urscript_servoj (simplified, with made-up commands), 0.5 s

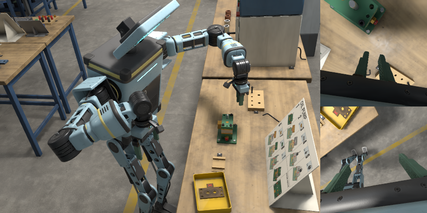R joints 119 74 -83 121 -72 108 -130, 340 -360 320, -1 0 -100, 0 -100 0, 110. L joints 105 50 -101 99 92 -81 -90, 476 280 143, 0 -1 -100, -67 74 0, 23. Torso joints 502. Base. Camera 956 -1090 1196, -48 65 -59, 85 52 -11
right: servoj([2.0779, 1.2877, -1.4447, 2.1048, -1.2651, 1.8876, -2.2685])
right: rq_move(0)
left: servoj([1.8377, 0.8787, -1.7626, 1.7321, 1.5981, -1.4215, -1.5637])
left: rq_move(202)
set_torso([0.502])
set_base([0.000, 0.000, 0.0000])

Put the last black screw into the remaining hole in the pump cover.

right: servoj([2.0754, 1.2873, -1.4467, 2.1051, -1.2665, 1.8861, -2.2686])
left: servoj([1.8145, 1.0818, -1.7844, 1.6798, 1.5782, -1.3908, -0.8131])
set_torso([0.503])
